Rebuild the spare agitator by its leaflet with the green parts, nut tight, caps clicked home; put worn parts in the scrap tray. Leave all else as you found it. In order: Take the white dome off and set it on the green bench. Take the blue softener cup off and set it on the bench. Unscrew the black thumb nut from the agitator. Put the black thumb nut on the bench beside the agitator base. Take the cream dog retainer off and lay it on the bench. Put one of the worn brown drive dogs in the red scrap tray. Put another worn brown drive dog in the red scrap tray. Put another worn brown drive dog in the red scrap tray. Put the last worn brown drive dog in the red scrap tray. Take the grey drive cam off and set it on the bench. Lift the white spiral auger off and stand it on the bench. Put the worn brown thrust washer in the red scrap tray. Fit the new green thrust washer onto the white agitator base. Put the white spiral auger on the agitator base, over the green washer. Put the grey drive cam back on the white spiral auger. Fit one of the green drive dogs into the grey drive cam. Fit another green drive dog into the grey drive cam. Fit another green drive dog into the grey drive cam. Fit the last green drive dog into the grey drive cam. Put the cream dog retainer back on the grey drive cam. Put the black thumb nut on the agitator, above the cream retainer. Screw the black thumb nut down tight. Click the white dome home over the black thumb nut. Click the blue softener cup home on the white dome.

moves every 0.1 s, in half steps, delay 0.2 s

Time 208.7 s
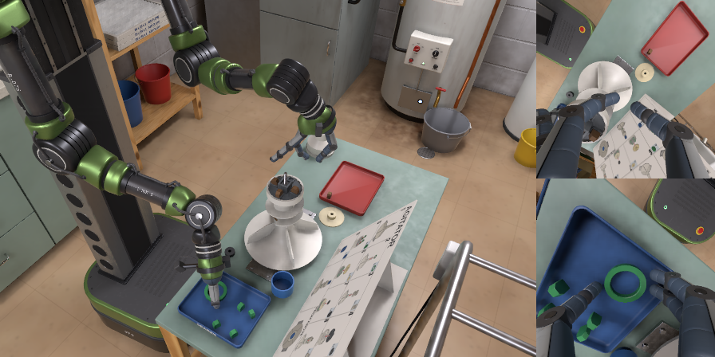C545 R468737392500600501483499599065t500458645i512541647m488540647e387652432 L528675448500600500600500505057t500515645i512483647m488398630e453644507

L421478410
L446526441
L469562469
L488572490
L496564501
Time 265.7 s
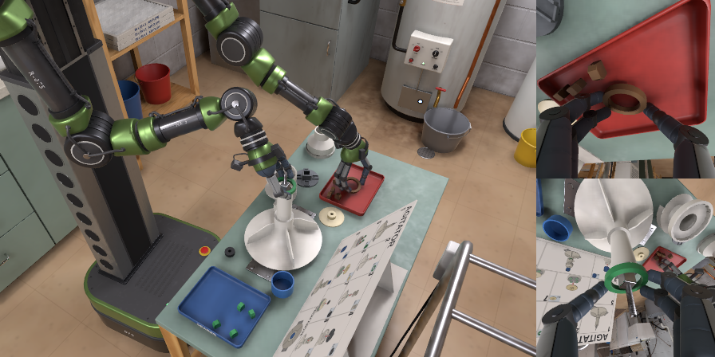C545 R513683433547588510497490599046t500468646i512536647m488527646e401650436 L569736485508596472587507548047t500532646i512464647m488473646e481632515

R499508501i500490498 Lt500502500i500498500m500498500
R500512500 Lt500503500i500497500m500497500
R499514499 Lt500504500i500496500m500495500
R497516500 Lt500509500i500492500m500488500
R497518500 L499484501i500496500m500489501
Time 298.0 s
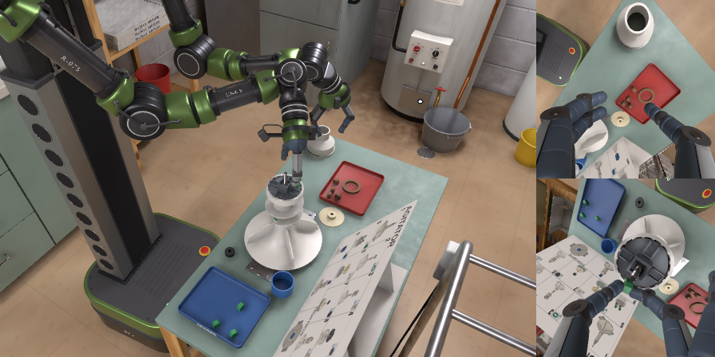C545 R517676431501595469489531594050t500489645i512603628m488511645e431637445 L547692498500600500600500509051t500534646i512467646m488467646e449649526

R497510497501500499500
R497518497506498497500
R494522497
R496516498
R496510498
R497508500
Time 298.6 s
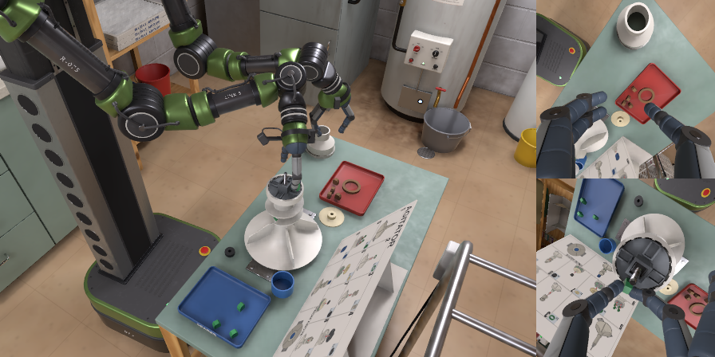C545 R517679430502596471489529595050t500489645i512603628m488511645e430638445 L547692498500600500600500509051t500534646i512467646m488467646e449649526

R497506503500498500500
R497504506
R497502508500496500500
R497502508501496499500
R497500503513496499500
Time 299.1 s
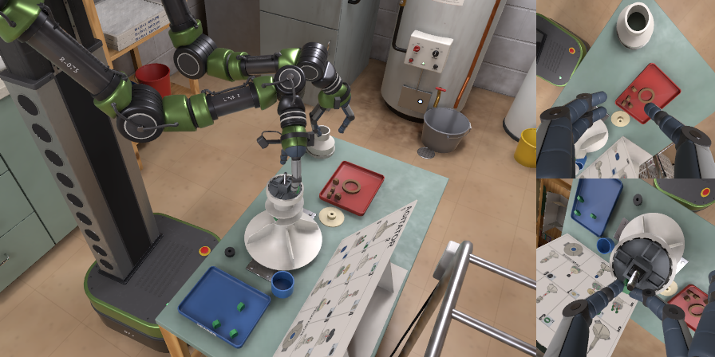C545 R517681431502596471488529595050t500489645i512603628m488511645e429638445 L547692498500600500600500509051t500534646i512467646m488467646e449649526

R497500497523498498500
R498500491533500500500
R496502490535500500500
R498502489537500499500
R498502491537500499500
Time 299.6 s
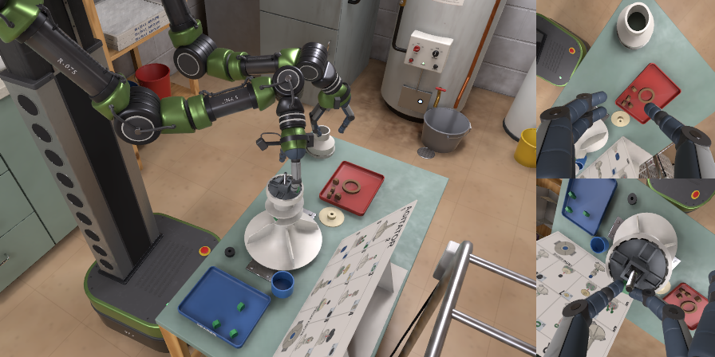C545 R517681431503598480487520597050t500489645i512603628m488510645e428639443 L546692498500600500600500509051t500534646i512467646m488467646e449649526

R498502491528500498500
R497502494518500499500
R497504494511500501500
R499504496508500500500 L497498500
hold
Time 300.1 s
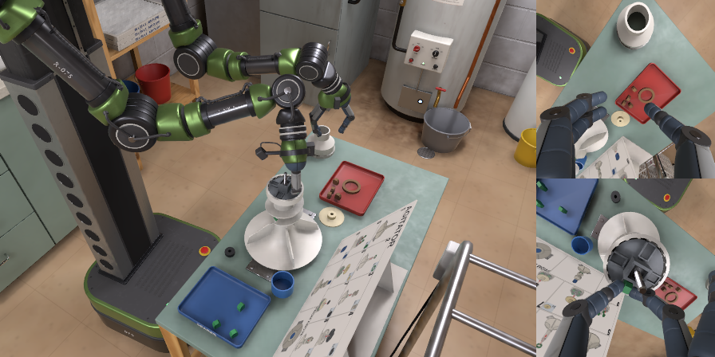C545 R517682430503600502487498599050t500489645i512603628m488510645e428640438 L546692498500600500600500509051t500534646i512467646m488467646e449649526

hold
hold
hold
Rt500497499m500503500
hold
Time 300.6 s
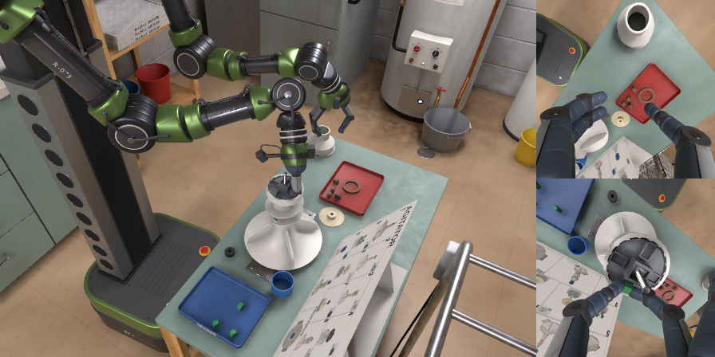C545 R517682430503600506487494599050t500490645i512603628m488511645e428640437 L546692498500600500600500509051t500534646i512467646m488467646e449649526

Rt500497499
Rt500496500m500503500
Rt500497501m500503500
Rm500503501
hold
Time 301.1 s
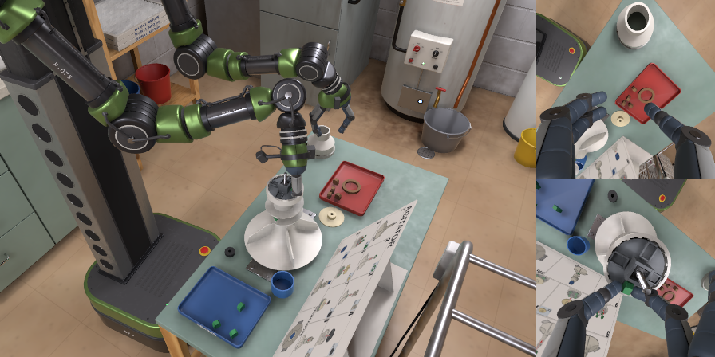C545 R517683430503600506487495599055t500486644i512603628m488514645e428640437 L547692498500600500600500509051t500534646i512467646m488467646e449649526

Rt500500501
hold
Rt500500501
hold
Rt500499501
hold
Rt500499500
R496488498500500492500t500499499
R496470498500500479500t500498499
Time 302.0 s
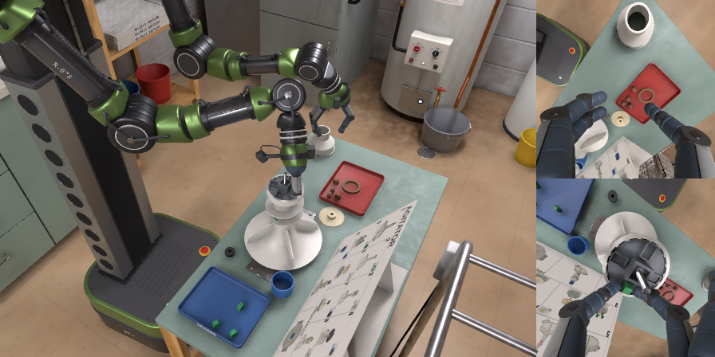C545 R517683430503600506487495599059t500484646i512603628m488517646e428640437 L546692498500600500600500509051t500534646i512467646m488467646e449649526

R493446498500506467500t500498499
R492426500500518462500t500500499
R482418495505534461500t500501500
R467422487509548462500m500500501
R442450472513558467500t500501501
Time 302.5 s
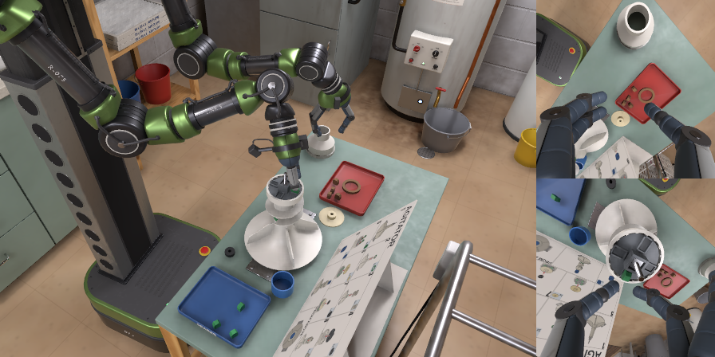C545 R517676429517598505489496599060t500483645i512603628m488517646e422643437 L546692498500600500600500509051t500534646i512467646m488467646e449649526

R410496452514564474500
R387536435516568482500
R380558422517570489500
R389566409516570494500
R408570397514570498500
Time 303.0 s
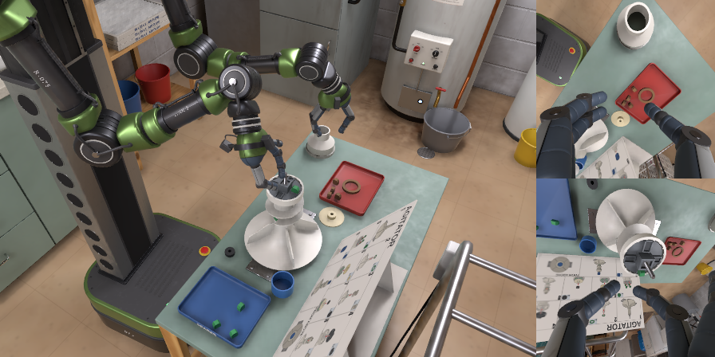C545 R503670422541591500531486594059t500484646i512603628m488517647e408648435 L546692498500600500600500509051t500534646i512467646m488467646e449649526

R432572384514570501500
R452574373514570501500
R468580373514570503500
R477590383517570506500
R486604405519570509500
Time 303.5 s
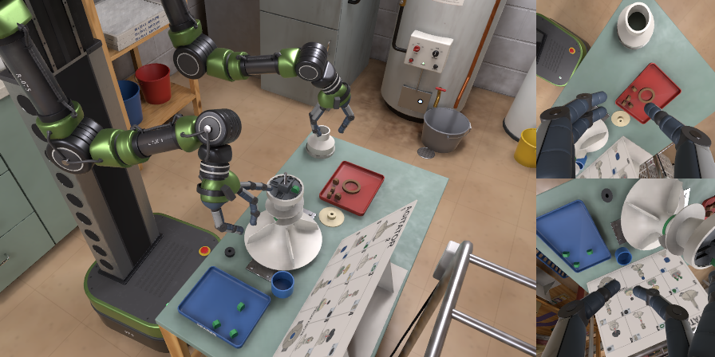C545 R488683402541591491567476570059t500484646i512603628m488517647e395651432 L546692498500600500600500509051t500534646i512467646m488467646e449649526

R490622430521570511500
R495634456523568517500
R500640476527566527500
R501628489528558534500
R500602494527546538500
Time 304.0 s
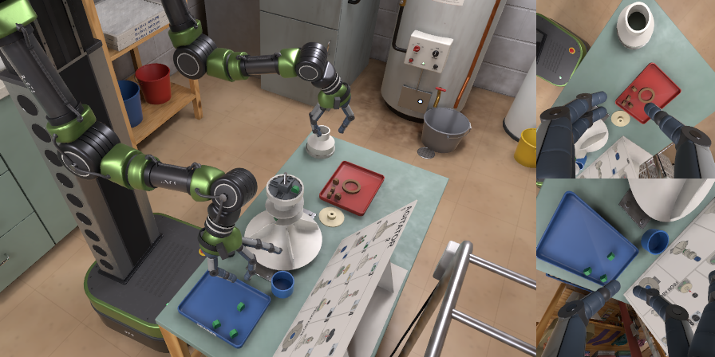C545 R485708383527595487595476522059t500484646i512603628m488517647e404649425 L546692498500600500600500509051t500534646i512467646m488467646e449649526

R499578499524536538500
R497550500517524528500
R494524503511514517500
R494508503
hold
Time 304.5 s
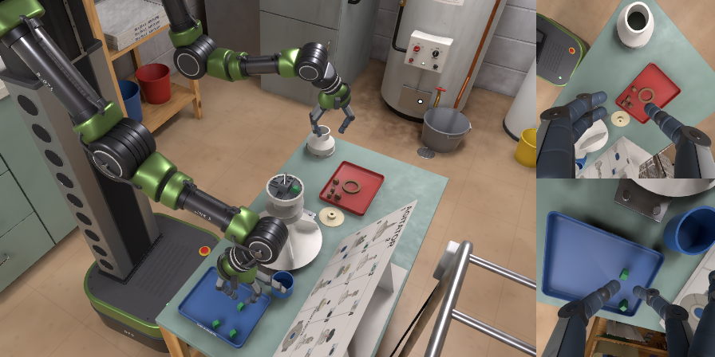C545 R486727381502600499600498491059t500484646i512603628m488517647e428638414 L547692497500600500600500509051t500534646i512467646m488467646e449649526

hold
hold
hold
hold
hold
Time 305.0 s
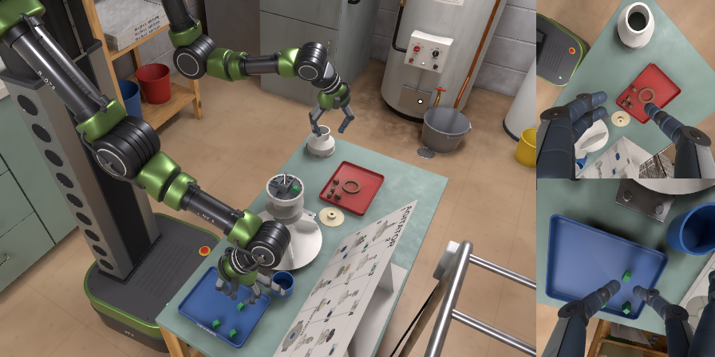C545 R485727382500600500599500490059t500484646i512603628m488517647e431635412 L546692498500600500600500509051t500534646i512467646m488467646e449649526

R497498503
R498498504
R498498504
hold
hold
R499514501500498500500
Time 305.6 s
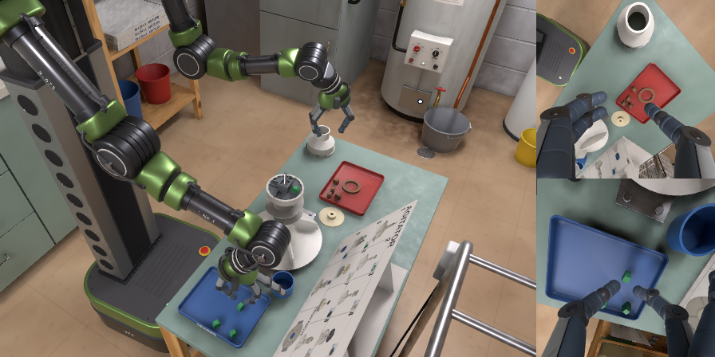C545 R485727382500600500600500490059t500484646i512603628m488517647e431635412 L546692498500600500600500509051t500534646i512467646m488467646e449649526

R499532501
R499544501
R499542501
R497528503
hold
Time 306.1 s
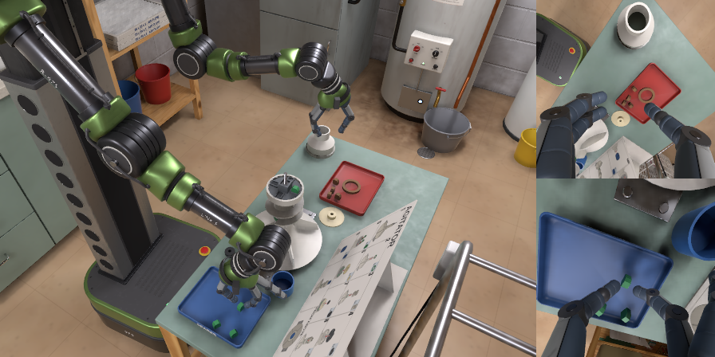C545 R485732382500600500600500491059t500484646i512603628m488517647e434633411 L546692498500600500600500509051t500534646i512467646m488467646e449649526

R496502501
hold
hold
hold
Rt500507498m500493498
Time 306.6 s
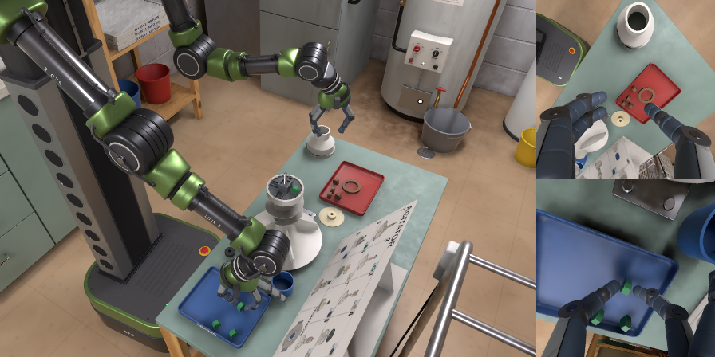C545 R485736382500600500600500491059t500484646i512603628m488517647e439628409 L546692498500600500600500509051t500534646i512467646m488467646e449649526

hold
Rt500507498m500493498
Rt500506499m500494498
Rt500506498m500494497
hold
Rm500493497
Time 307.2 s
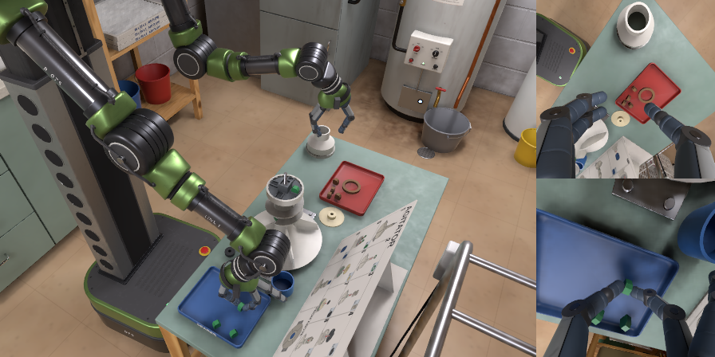C545 R485736382500600500600500491050t500490644i512603628m488512646e439628409 L546692498500600500600500509051t500534646i512467646m488467646e449649526

hold
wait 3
R496496501
hold
hold
hold
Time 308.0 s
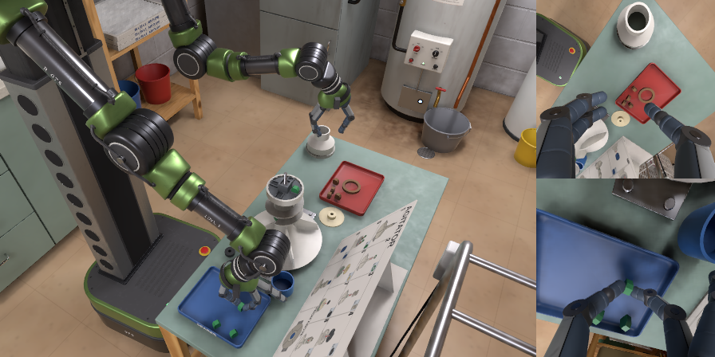C545 R485736382500600500600500491049t500491644i512603628m488512645e439628409 L546692498500600500600500509051t500534646i512467646m488467646e449649526

hold
R499488501495500491500
R497476503491498484500
R493466504490496477500
R491446502487486471500
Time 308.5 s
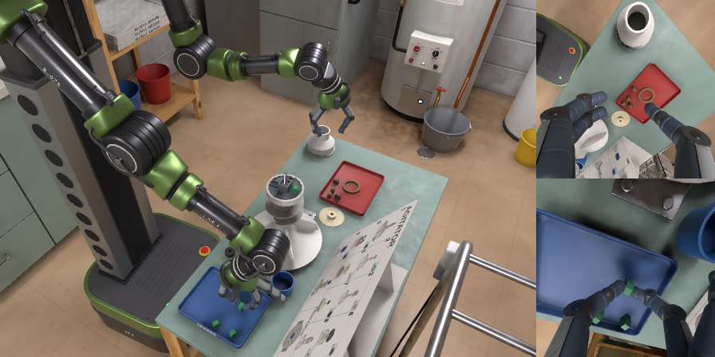C545 R486735382501600499600498491049t500491644i512603628m488512645e437630409 L546692498500600500600500509051t500534646i512467646m488467646e449649526

R491426502486472467500
R493396501487454468500
R494370503490438474500
R498354510492426483500
R502350520493420490500
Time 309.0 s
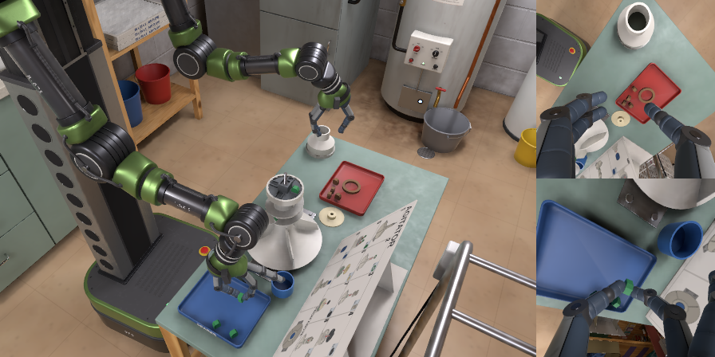C545 R485721382522597493597479509049t500491644i512603628m488512645e414645420 L546692498500600500600500509051t500534646i512467646m488467646e449649526

R511360539495418491500
R520374560498416491500
R529392588502416490500
R538408609505416490500
R545420627508416490500
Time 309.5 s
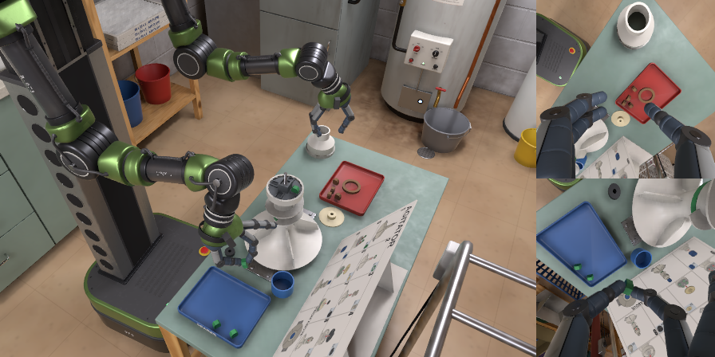C545 R487696387531595503580472554049t500491644i512603628m488512645e403649426 L546692498500600500600500509051t500534646i512467646m488467646e449649526

R549428637509416492500
R550430641509418492500
R550434641510420491500
R548446632512424492500
R543462618512428495500
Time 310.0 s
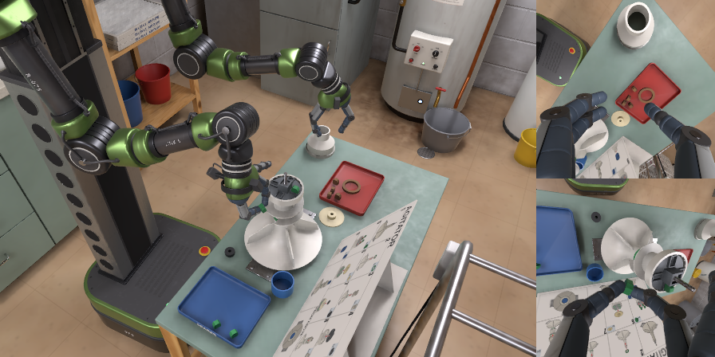C545 R496679412528593525535466587049t500491644i512603628m488512645e406649429 L546692498500600500600500509051t500534646i512467646m488467646e449649526

R530494583510440505500
R519520550508452512500
R507528523506470513500
hold
hold
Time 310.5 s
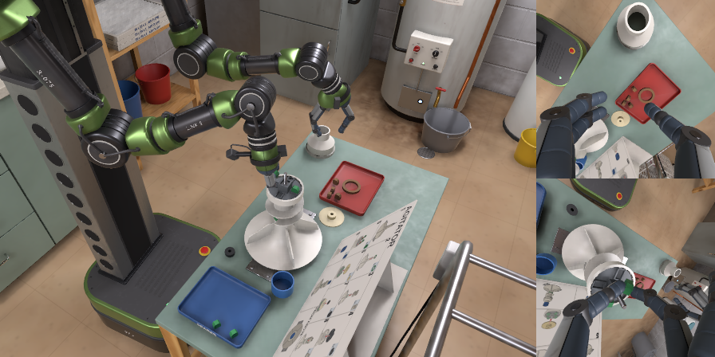C545 R504675435510590542490459591049t500491644i512603628m488512645e414646432 L546692498500600500600500509051t500534646i512467646m488467646e449649526

hold
hold
hold
hold
hold
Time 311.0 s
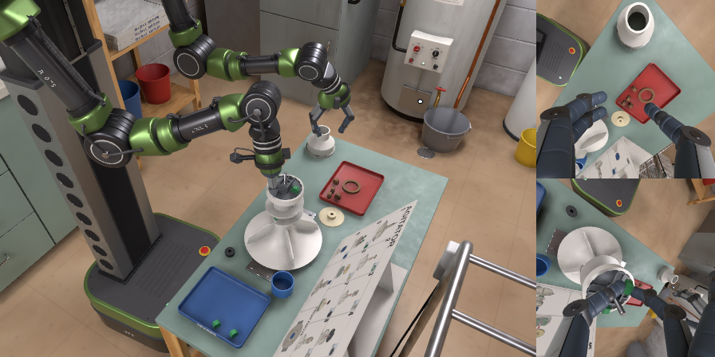C545 R504676435506590543488457590049t500491644i512603628m488512645e416645432 L546692498500600500600500509051t500534646i512467646m488467646e449649526

hold
R500500500
R500502500
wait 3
R496510498497498503500
R496520498494496503500
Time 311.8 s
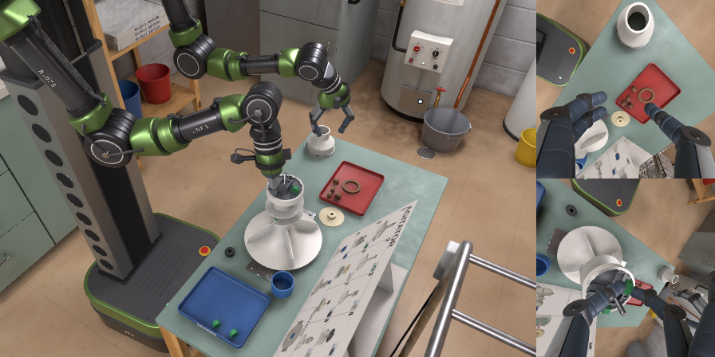C545 R504677435506590543488457590049t500491644i512603628m488512645e416645432 L546692498500600500600500509051t500534646i512467646m488467646e449649526

R496522498
R497518500496498501500
R497512500
R497508500
R497506497
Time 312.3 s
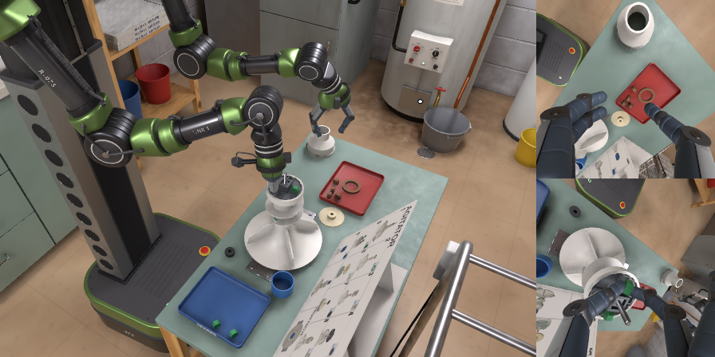C545 R504680435504591541487460591049t500491644i512603628m488512645e416645432 L546692498500600500600500509051t500534646i512467646m488467646e449649526

R497502494
R499502493
R499500493
R499500496489500499500
R499498501477500499500
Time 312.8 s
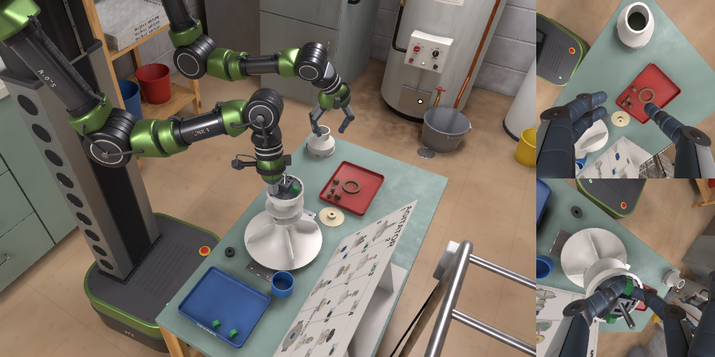C545 R504682434503591541487460591049t500491644i512603628m488512645e416646432 L546692498500600500600500509051t500534646i512467646m488467646e449649526

R498498507467500500500
R498500510463500501500
R498500510463500501500
R498502507463500501500
R498502507473500500500
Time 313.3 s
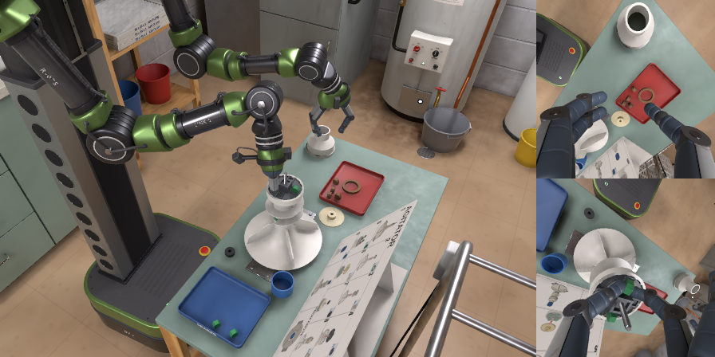C545 R504682435503597525487476596049t500492644i512603628m488513645e416645434 L546692498500600500600500509051t500534646i512467646m488467646e449649526

R497504506482500501500
R496504504489500499500
R496504504492500500500
hold
hold
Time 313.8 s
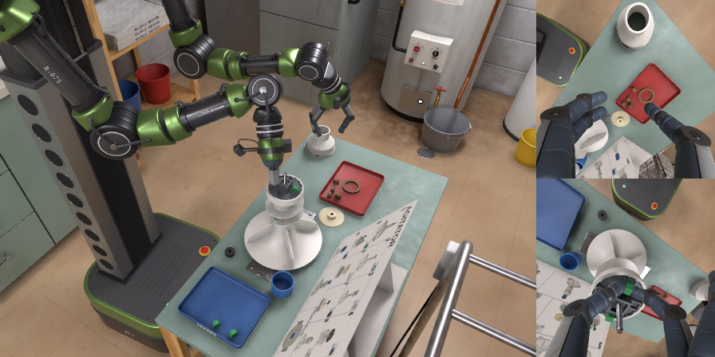C545 R504682436503600509487492599049t500492644i512603628m488513645e417645438 L546692498500600500600500509051t500534646i512467646m488467646e449649526

hold
hold
Rt500497499m500503500
hold
Rt500497499m500503499
Rt500495500m500503499
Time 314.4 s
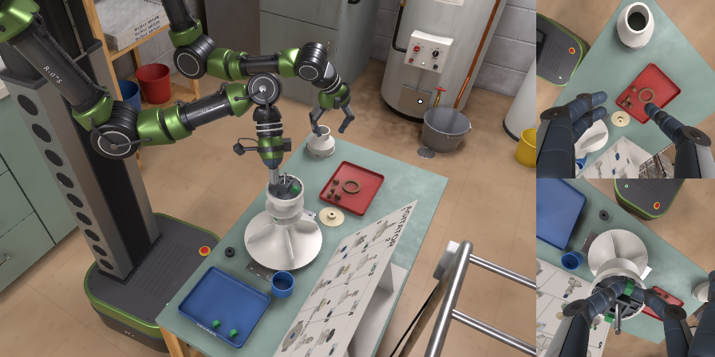C545 R504683436503600507487493599050t500491644i512603628m488513645e416645438 L546692498500600500600500509051t500534646i512467646m488467646e449649526

Rt500497501m500502500
Rt500497502m500500501
Rm500498501
Rm500499501
Rt500499501m500500501
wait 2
